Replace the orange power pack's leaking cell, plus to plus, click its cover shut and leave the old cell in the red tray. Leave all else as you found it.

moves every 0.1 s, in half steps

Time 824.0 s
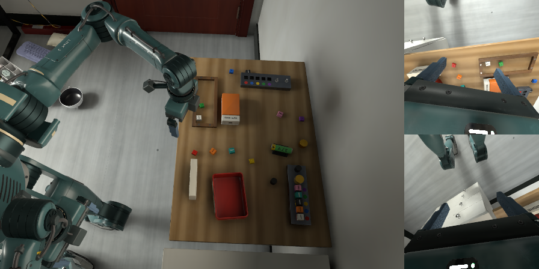C565 R435675267500600501538500593110e425637195 L492688352500600500538500593110e436643402

hold
B500501500
B501504500
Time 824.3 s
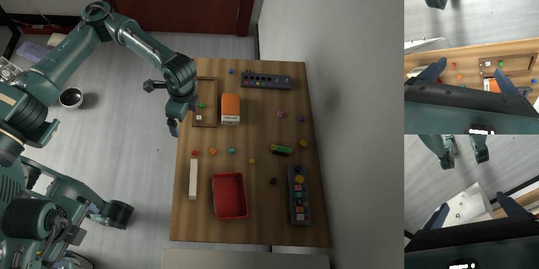C565 R435675267500600501538499593110e425637195 L492688352500600500538500593110e436643402

B501507499
B502511498
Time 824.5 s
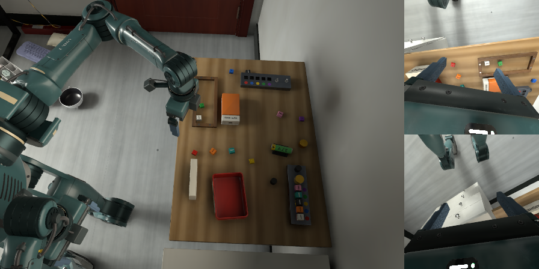C565 R436675268500600501538499592110e426637197 L493688353500600500538500593110e437643403

B502515498
B503519498
